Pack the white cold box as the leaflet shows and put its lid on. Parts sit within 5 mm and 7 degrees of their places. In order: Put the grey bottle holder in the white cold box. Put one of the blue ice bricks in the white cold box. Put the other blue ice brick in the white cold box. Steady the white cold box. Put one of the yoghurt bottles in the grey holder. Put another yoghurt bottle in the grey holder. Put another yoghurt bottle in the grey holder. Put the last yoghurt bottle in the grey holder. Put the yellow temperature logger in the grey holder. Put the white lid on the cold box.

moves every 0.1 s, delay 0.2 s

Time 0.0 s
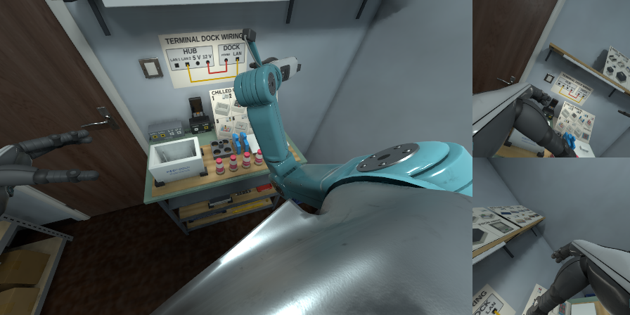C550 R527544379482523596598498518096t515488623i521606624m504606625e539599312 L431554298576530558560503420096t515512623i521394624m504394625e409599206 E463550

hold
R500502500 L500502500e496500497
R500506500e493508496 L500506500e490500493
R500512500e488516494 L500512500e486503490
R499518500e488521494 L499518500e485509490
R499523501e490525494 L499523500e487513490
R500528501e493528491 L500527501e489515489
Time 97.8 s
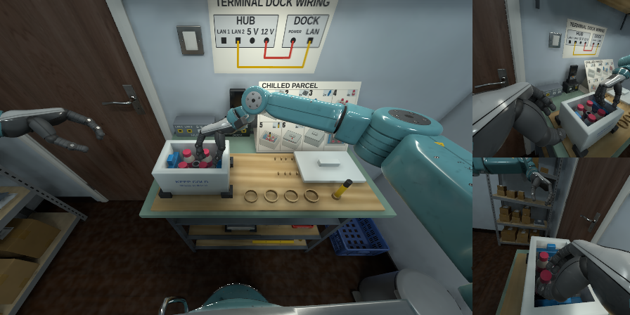C547 R481588333478589459412500547035t515522625i521572626m503573625e576546306 L405567327570571491487500401039t515480624i521426625m504426625e367550238 E497547

R556491493500513500500m501500500
R556494493500513500500
R556496493499512500500
R556497493499512500500
R556499493499513499500e538495459
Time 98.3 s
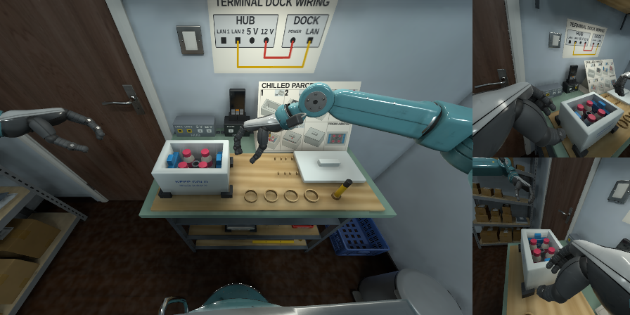C547 R510582330468589466426499567037t515521624i521573626m504573625e606541293 L405567327570571491487500401039t515480624i521426625m504426625e367550238 E497547

R556500492499513499500e535495456
R556501492500513500500e530498454
R556503493500512500500
R556503493500512500500
R556505492499513500500
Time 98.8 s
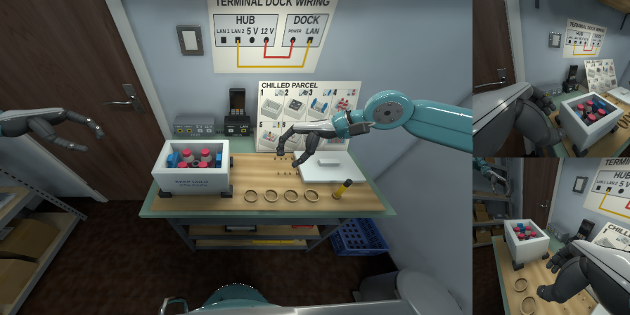C547 R540581326461588474445500583037t515521624i521573626m504573625e627539270 L405567327570571491487500401039t515480624i521426625m504426625e367550238 E497547

R555507493499513499500
R555510493500513499500
R554512493500512500500
R550515493500511500500
R543518494500510500500
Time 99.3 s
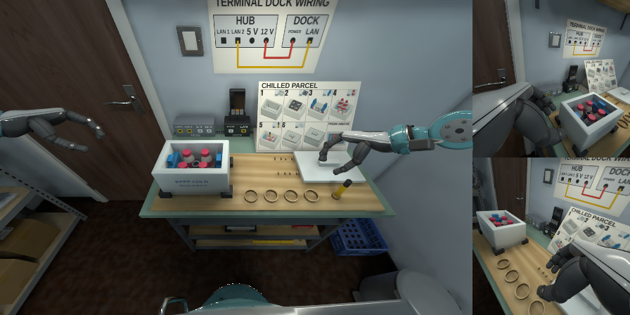C547 R570585322456588485466500594037t515521624i521573626m504573625e636539244 L405567327570571491487500401039t515480624i521426625m504426625e367550238 E497547

R530519496499507499500
R517518498
R507512500
R503505500500500500500
hold
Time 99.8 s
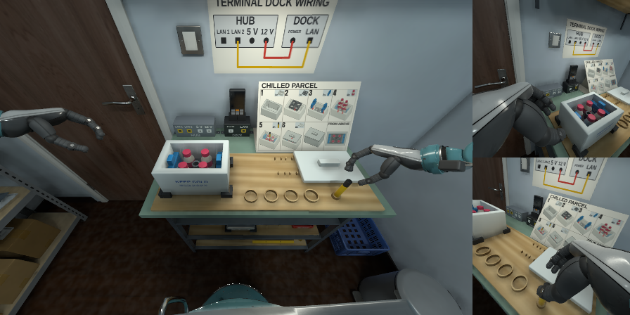C547 R590594320454588491480500598037t515521624i521573626m504573625e637538233 L405567327570571491487500401039t515480624i521426625m504426625e367550238 E497547

hold
hold
R499509501t500503500i500498500m500499500
R499518502t501507499i500495499m500498499
R499520502t500501500i500499500m500499500
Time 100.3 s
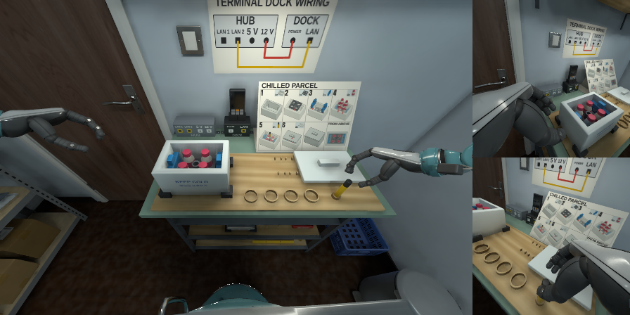C547 R590595320454588491480500598037t515521624i521573626m504573625e637538233 L405567327570571491487500401039t515480624i521426625m504426625e367550238 E497547

R500517502
R500510501
hold
hold
hold
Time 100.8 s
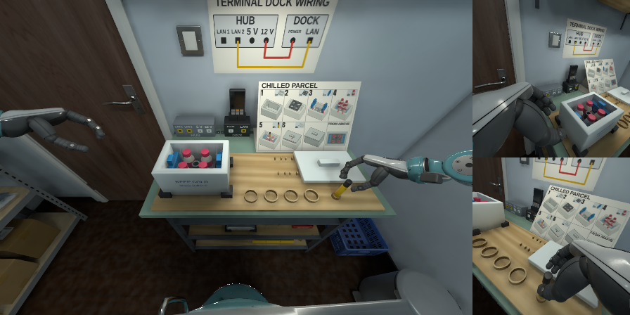C547 R590603321454588491480500598034t515523624i521571626m504572625e636539236 L405567327570571491487500401039t515480624i521426625m504426625e367550238 E497547

Rt500505500i500494500m500495500
hold
Rt500505500i500494500m500495500
Rt500505500i500494500m500495500
Rt500504500i500494500m500495500
Rt500504500i500494500m500495500
Rt500504500i500494500m500495500
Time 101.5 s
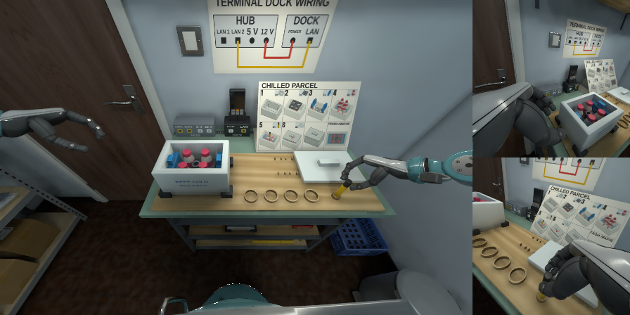C547 R590603321454588491480500598022t515528624i521564626m504566625e636539236 L405567327570571491487500401039t515480624i521426625m504426625e367550238 E497547

Rt500505500i500494500m500495500
Rt500500499i500499499m500495500
Rt500503499i500496499m500499500
Rt500508498i499494498m500499499
Rt501513497i499492498
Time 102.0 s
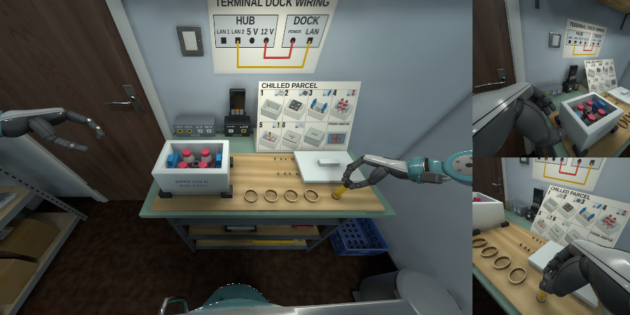C547 R590603321454588491480500598013t515531625i521558626m504559626e636539236 L405567327570571491487500401039t515480624i521426625m504426625e367550238 E497547

R499495500t501510498i499494498m500498499
R499487500i500493498
R490479501
R475474504m500497498
R462474507t501509497
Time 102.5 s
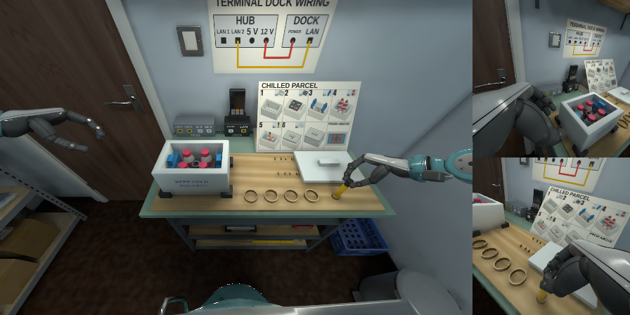C547 R590601321454588491480500598012t515532625i521558626m504560626e636539236 L405567327570571491487500401039t515480624i521426625m504426625e367550238 E497547

R454476508t501511497i499492497
R450478508m500497499
R449480509t501512497
R449481509e492500539
R448482509t502512497
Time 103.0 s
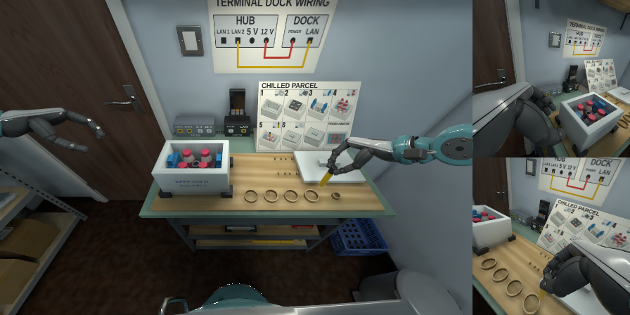C547 R570588324455589491480500598011t515532625i522557626m504559625e636539244 L405567327570571491487500401039t515480624i521426625m504426625e367550238 E497547

R448483509
R448485508
R448485509
R447485509e472493546
R447486509e467492545
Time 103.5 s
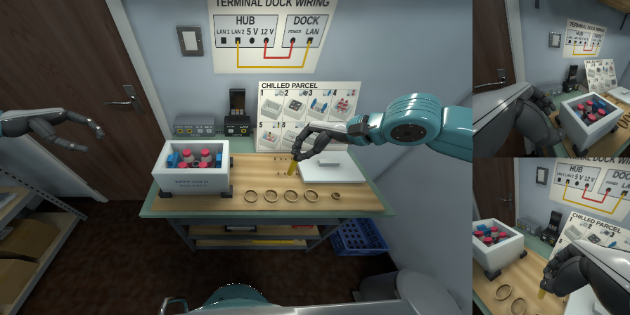C547 R542579329454589490480500598011t515533625i522557626m504559625e628539266 L405567327570571491487500401039t515480624i521426625m504426625e367550238 E497547

R447487509e464492542
R447488509e460492539
R447488508e458492535
R447489508e453492532
R447490509e451493528
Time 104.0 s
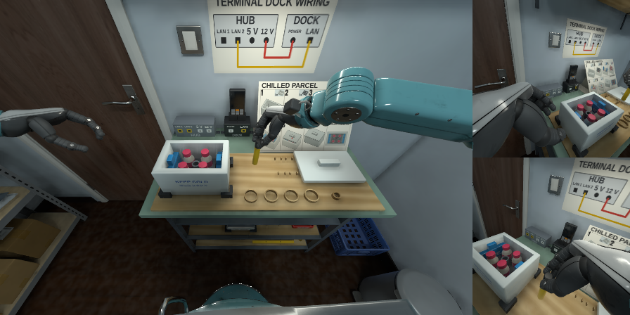C547 R513571334454588490480501598011t515533625i522557626m504559625e610535290 L405567327570571491487500401039t515480624i521426625m504426625e367550238 E497547

R446492509e449494524
R446493509e450494519
R446497509e449495515
R447501509
R456512508
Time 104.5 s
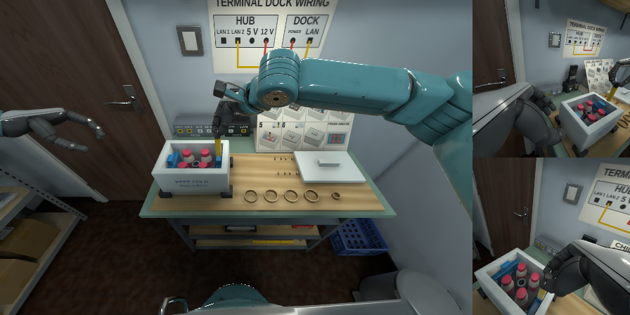C547 R484567338455589490480501598011t515533625i522557626m504559625e583531304 L405567327570571491487500401039t515480624i521426625m504426625e367550238 E497547

R472525505
R487530503
R496528502
R500520501
R500511500
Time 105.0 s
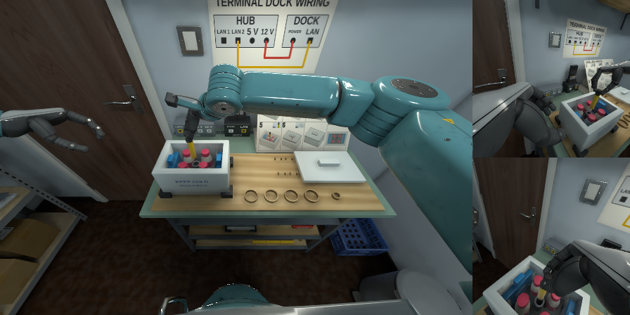C547 R465575341454589490480500598011t515533625i522557626m504559625e564536308 L405567327570571491487500401039t515480624i521426625m504426625e367550238 E497547

hold
R501501500
hold
hold
R500500500
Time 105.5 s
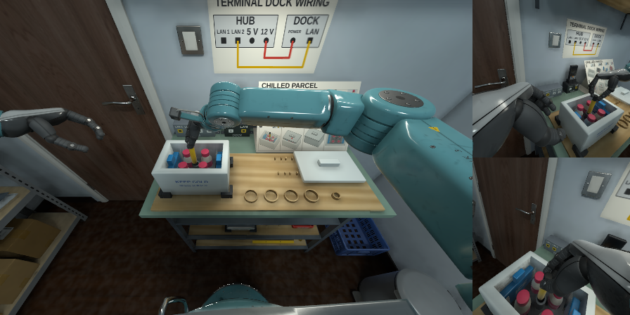C547 R464580342454588491480500598011t515533625i522557626m504559625e564539308 L405567327570571491487500401039t515480624i521426625m504426625e367550238 E497547

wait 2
R499502500500500498500
R498503500499500497500
R499505500
R500507500500500498500e497498500
R500506500
R500503500
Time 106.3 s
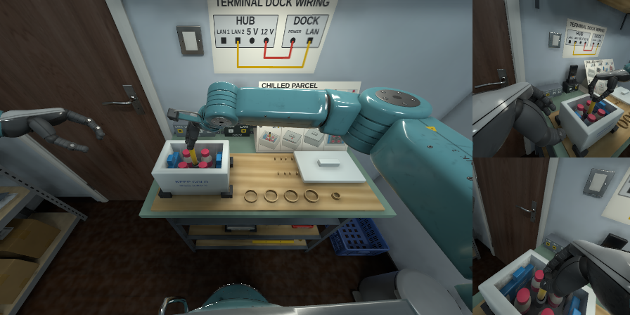C547 R464582342456589490480502598011t515533625i522557626m504559625e563539308 L405567327570571491487500401039t515480624i521426625m504426625e367550238 E497547

hold
hold
hold
R500509500
R500518500
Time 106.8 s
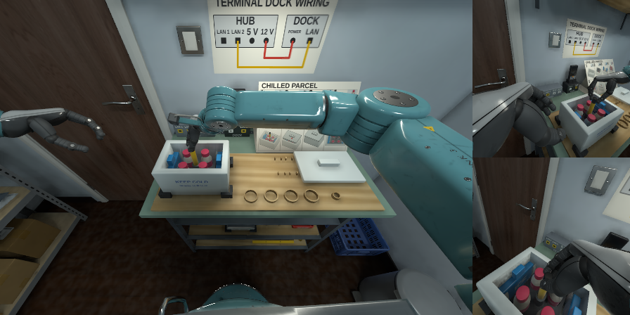C547 R464584342458590490480502598011t515533625i522557626m504559625e562539308 L405567327570571491487500401039t515480624i521426625m504426625e367550238 E497547

R500525500
R500526500
R500524500
R499520500
R500513500e499504500
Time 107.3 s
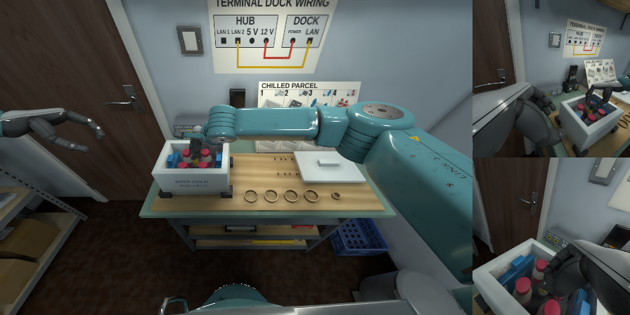C547 R464594342458590490480502598011t515533625i522557626m504559625e562545308 L405567327570571491487500401039t515480624i521426625m504426625e367550238 E497547

R500505500
hold
L500500500
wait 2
Rt501506498i499495498m500498499
Rt499500500i500499500m500499500
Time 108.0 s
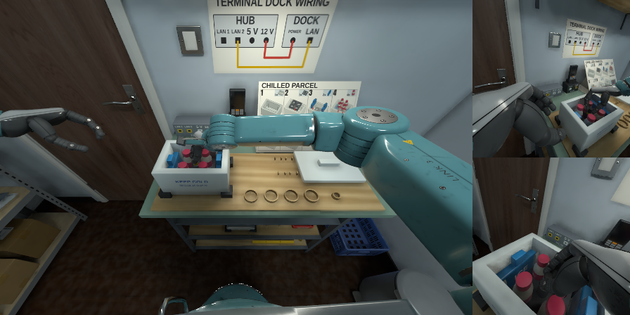C547 R464598342457590490480501598011t515533625i522557626m504559625e561547308 L405567327570571491487500401039t515480624i521426625m504426625e367550238 E497547

R500500500t500499500i500501500m500501500
R500498500t500499500i500502500m500502500
R501489500t500498500i500502500m500503500
R505480500t500498500i500503500m500503500
R521475502500501501500t500495500i500509500m500506500
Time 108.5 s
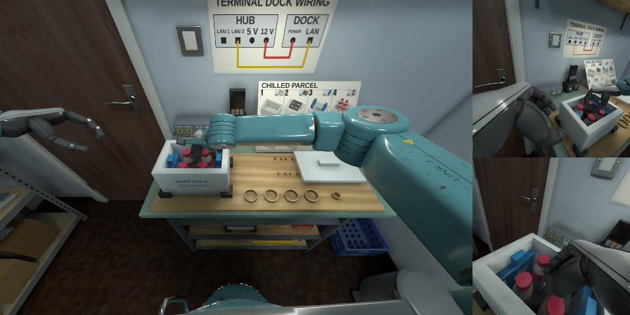C547 R464598342458590490480502598015t515530625i521559626m504561625e561547308 L405567327570571491487500401039t515480624i521426625m504426625e367550238 E497547

R538476503t500497499i500507499
R549481504499502501500m500503500e546487494
R553488504499502501500e548490490
R555493504500502500500e548494486
R555496504500502500500e548497482
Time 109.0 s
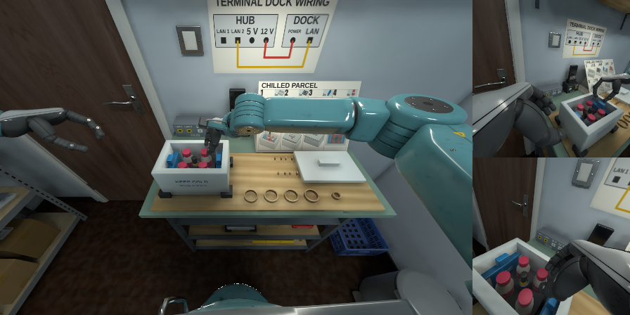C547 R481586343456589491483501599025t515527624i522567625m504567625e575541307 L405567327570571491487500401039t515480624i521426625m504426625e367550238 E497547

R556498504500503501500e547498478
R556500505500503501500
R555501505
R555502505499502501500
R555504504500503501500
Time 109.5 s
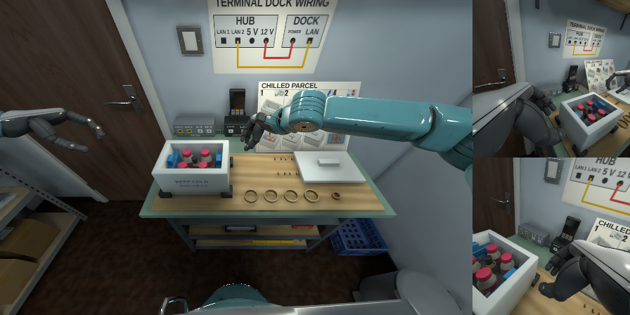C547 R511585346454589494488500599025t515527624i522567625m504567625e601540296 L405567327570571491487500401039t515480624i521426625m504426625e367550238 E497547

R556505504e532498468
R556505504500502500500
R555506505500503501500
R555509505499503501500
R555509505500502501500
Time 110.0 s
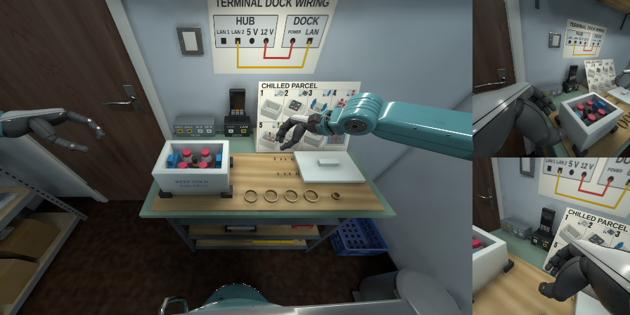C547 R541587348453588496492500600025t515527624i522567625m504567625e620540280 L405567327570571491487500401039t515480624i521426625m504426625e367550238 E497547

R555510504500502500500
R555511504500503500500
R554513505500503501500
R553515504500502501500
R548518504500502500500
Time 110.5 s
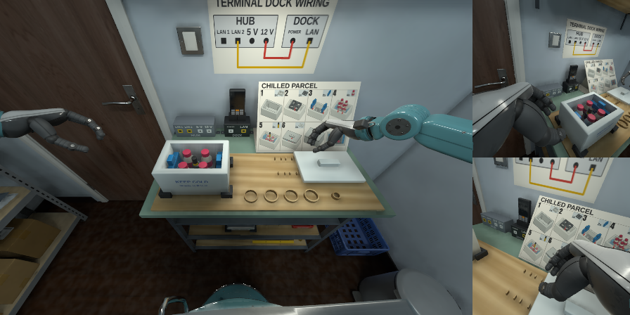C547 R571593351451587498497500600025t515527624i522567625m504567625e629542265 L405567327570571491487500401039t515480624i521426625m504426625e367550238 E497547

R542520503
R530521502500501500500
R518519502
R507512501
hold
